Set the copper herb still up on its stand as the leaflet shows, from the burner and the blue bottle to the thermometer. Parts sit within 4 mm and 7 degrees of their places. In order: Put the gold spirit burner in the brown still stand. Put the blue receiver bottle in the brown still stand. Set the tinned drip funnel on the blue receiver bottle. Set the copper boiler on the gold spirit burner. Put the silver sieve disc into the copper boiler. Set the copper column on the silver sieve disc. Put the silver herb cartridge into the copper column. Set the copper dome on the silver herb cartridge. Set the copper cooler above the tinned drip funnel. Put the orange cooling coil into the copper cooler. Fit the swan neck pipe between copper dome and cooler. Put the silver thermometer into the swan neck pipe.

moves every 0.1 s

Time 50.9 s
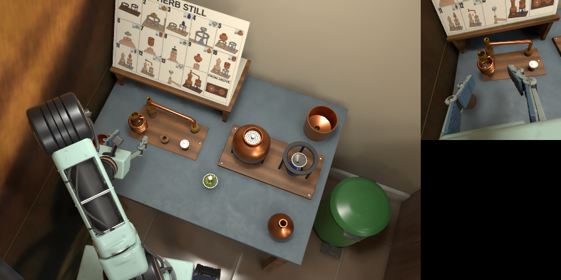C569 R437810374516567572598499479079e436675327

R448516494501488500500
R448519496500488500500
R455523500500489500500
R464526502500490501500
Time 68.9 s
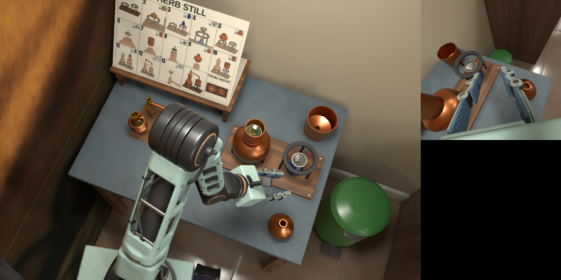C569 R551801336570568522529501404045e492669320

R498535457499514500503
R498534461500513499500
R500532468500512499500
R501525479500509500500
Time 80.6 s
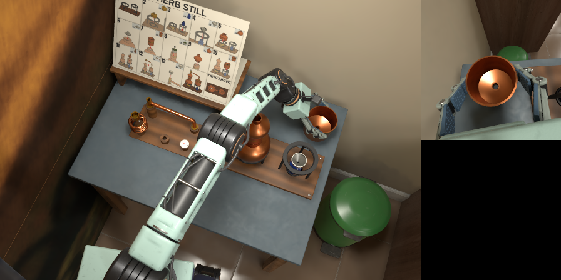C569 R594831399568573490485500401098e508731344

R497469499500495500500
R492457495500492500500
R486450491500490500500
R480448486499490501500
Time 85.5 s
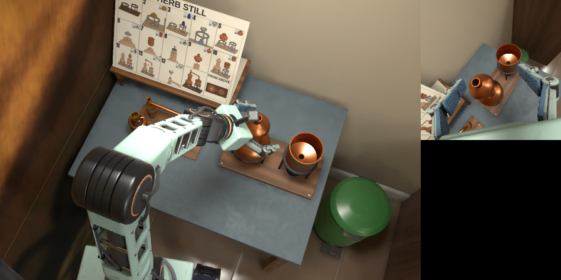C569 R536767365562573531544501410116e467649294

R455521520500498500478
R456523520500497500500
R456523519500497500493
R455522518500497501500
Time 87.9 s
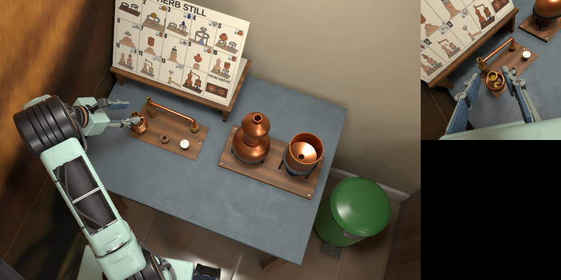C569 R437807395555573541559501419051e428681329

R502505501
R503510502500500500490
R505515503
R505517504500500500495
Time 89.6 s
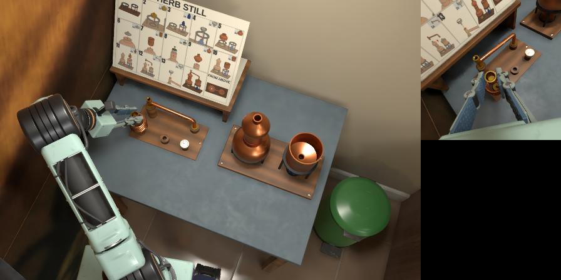C569 R440814397555573541559500419025e427687333

R501479500
R503473501
R513467502
R523463503
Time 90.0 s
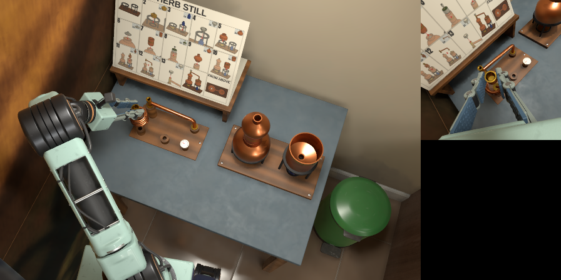C569 R444802397555573541559501419025e431679329

R532464504
R539466505
R542469505
R544469506
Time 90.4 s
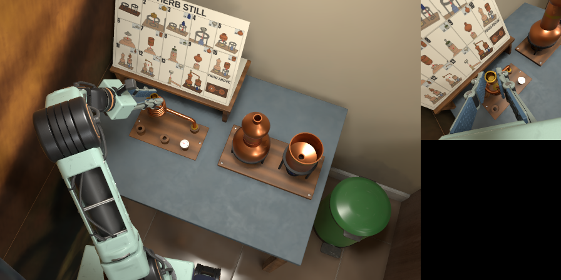C569 R461787399555573541559500419025e442668322

R544471506
R544473506
R545473506
R546473506
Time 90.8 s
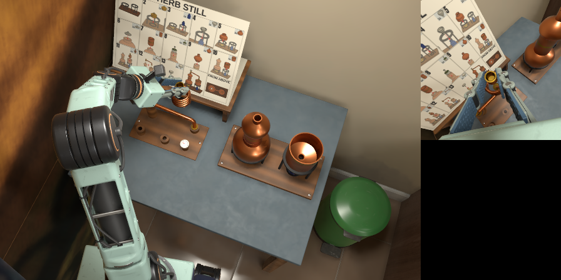C569 R481775402555573541559500419025e453660315

R546475505
R546476505
R547476503
R548476501
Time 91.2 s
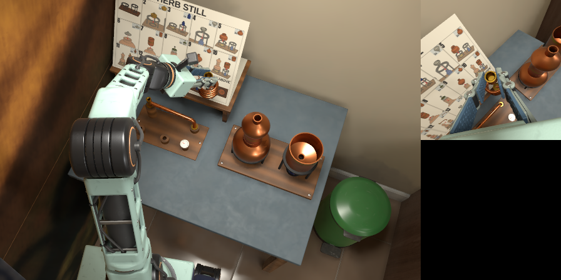C569 R502765404555573541559500419025e461656310

R548479498
R548480496
R548482492
R548483488
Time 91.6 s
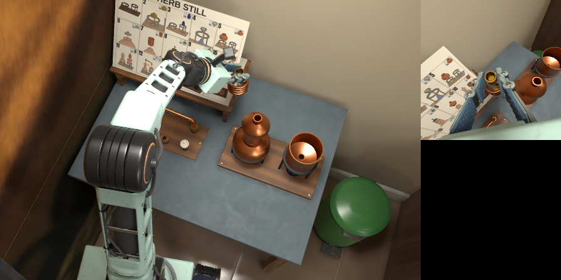C569 R523757401555573541559500419025e468654304

R548487483
R547490479
R544495474
R541498470
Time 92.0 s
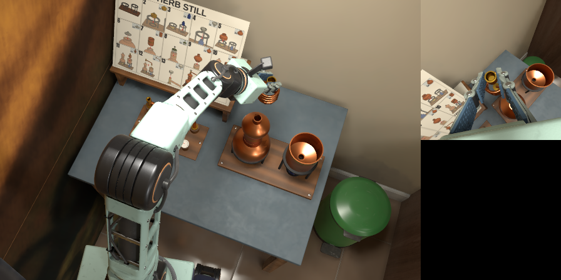C569 R543753391555573541559500419025e474652298

R539502465
R536505463
R535508461
R533510462
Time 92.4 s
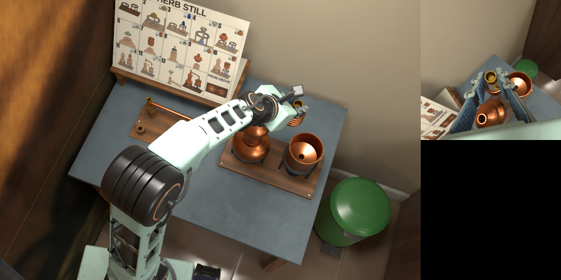C569 R560756375555573541560500420025e478650293

R524509472
R516508481
R513507486
R512509486499501500500e493504515
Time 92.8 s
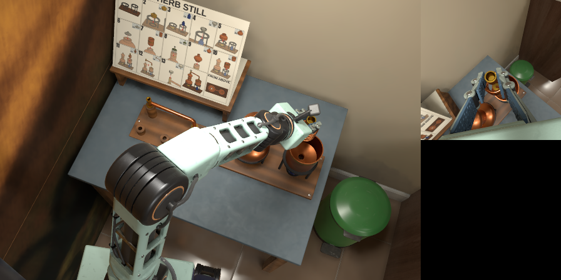C569 R567760366555573540559500419025e479651294

R511512486e484508529
R508517491
R506524494500500499500
R505531497
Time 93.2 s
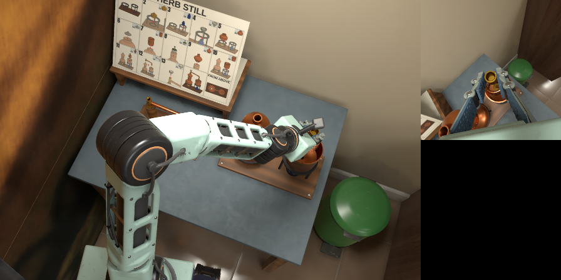C569 R571769363555573541559500420025e473657310

R503532499500501499500
R501524499
R500514499
R499506499
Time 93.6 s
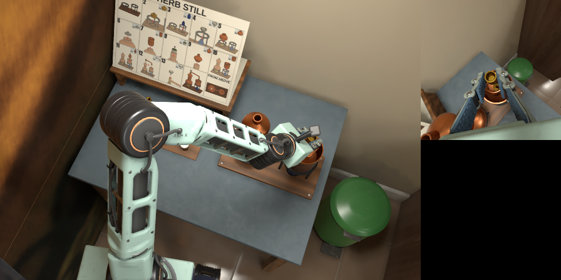C569 R571779363556573540559500419025e470666324

hold
hold
R500503499
R500508499
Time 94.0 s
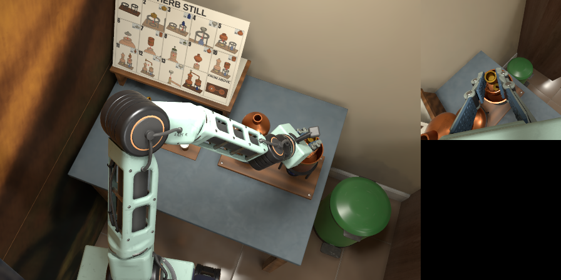C569 R571780362555573540559500419025e470667325

R500511499
R500512499
R500510500
R500508500
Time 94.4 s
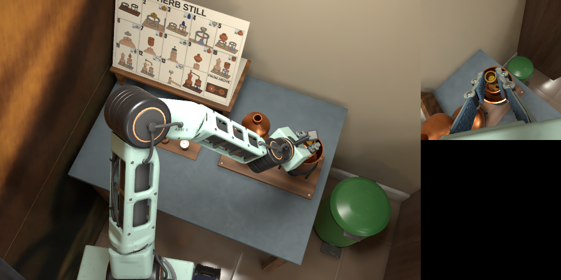C569 R571785362555573540559500419025e470672330

R500507500
R500507500
R500507500
R500507500
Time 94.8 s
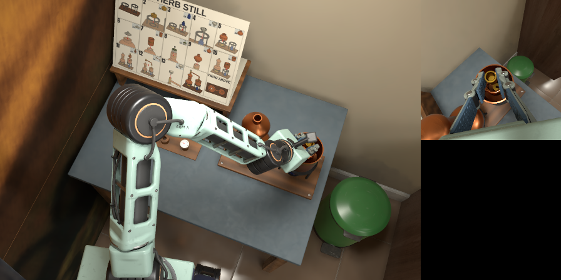C569 R571789362555573540559500419025e470675332

R499506500
R499505500
hold
hold
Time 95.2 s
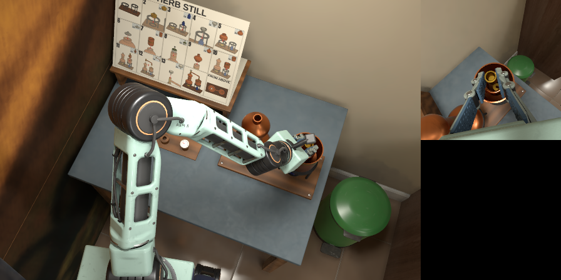C569 R571790362555573540559500419025e470677334

hold
R500500500500500499519
hold
hold
hold
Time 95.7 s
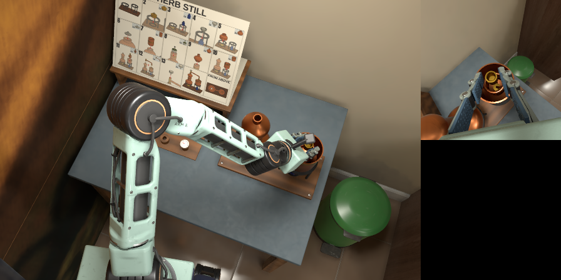C569 R571790362556572540559499419037e470677335

hold
hold
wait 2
R498494499
R496486498500501501500
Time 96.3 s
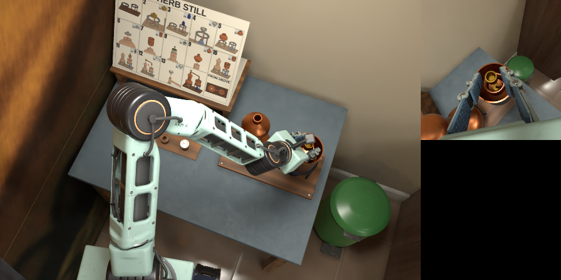C569 R570790362556573540559499419044e469677334

R491474500500504501500
R487465506500506501500
R485462519500508501500
R486466532500509501500
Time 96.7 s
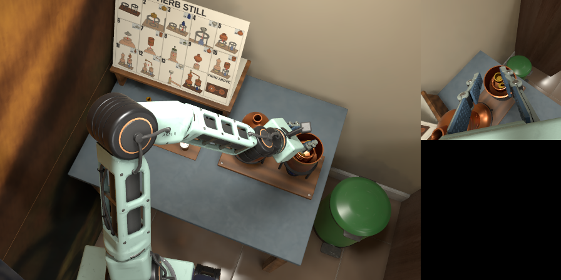C569 R565776365558573536552500414044e465663320

R489471542500509500500
R490476547500509500500
R490481549500509501500
R489485551500509501497e505512516
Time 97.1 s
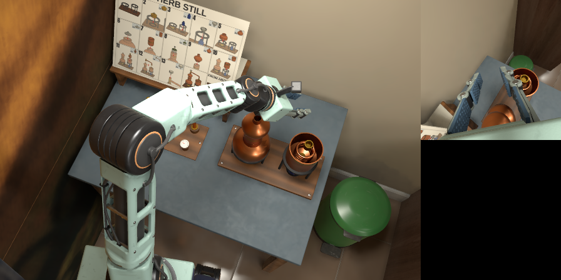C569 R561764385562574527539501408044e470659315

R482493548500509501497
R472499546500509500497
R465504538500509500500
R458510531500509500500
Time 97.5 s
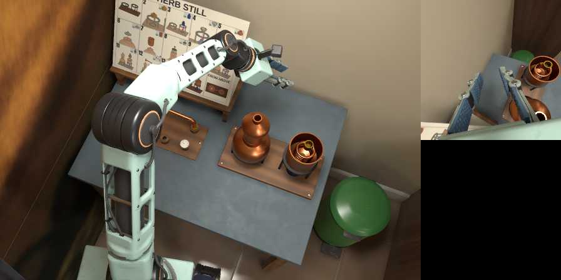C569 R549763405564575517525501403041e466668326

R455516522500509500500
R453519515500509500500
R451521510501509501500
R451522506500509501500
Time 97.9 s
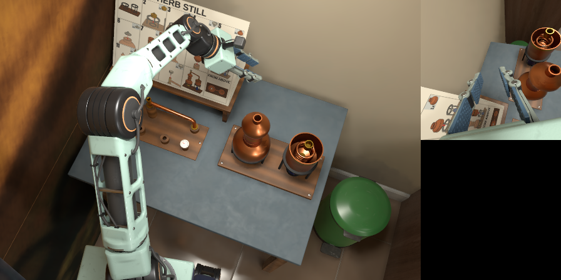C569 R529771412565575508511501401041e456676334

R451524503500509501500
R452525501500509500500
R453525499500509500500
R452526497500509501500
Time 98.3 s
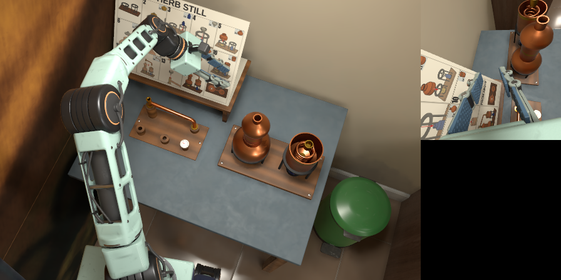C569 R507782412566575499498501400041e446685339

R452527497500509501500
R454527497500509501500e478526510
R454529497500510501500
R456529497500509501500
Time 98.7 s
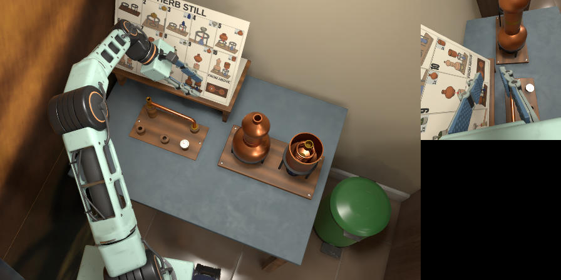C569 R486794411564576490483501401041e437696343

R456532496500509501500
R458534496500509501500
R465537496500509501500
R475536496500508501500
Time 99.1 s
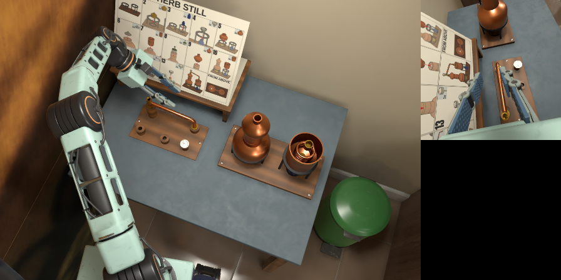C569 R470806409562577482471501404041e431711346

R488528497500505501500
R498518498500503501500
R501509499
hold
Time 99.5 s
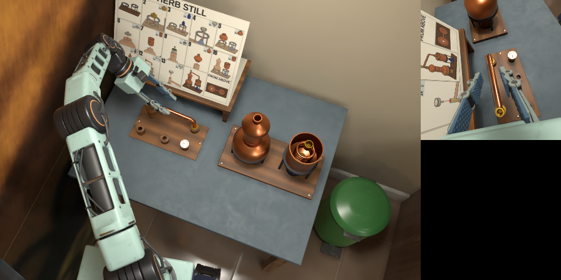C569 R466817408560577477464500407041e432719349

R500500500
hold
R501501500500500500494
R502506499
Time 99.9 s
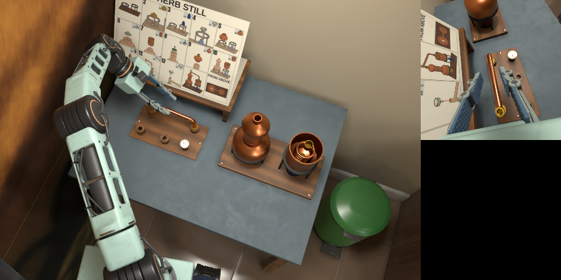C569 R466817408559577478464500407041e432719349

R504512498500500500489
R505516497
R506518497500500501495
R505516498
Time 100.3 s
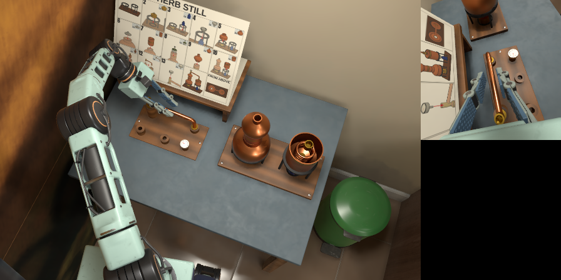C569 R468824407559577478464500407025e432722349

R505514498
R502508499500500500500
hold
hold
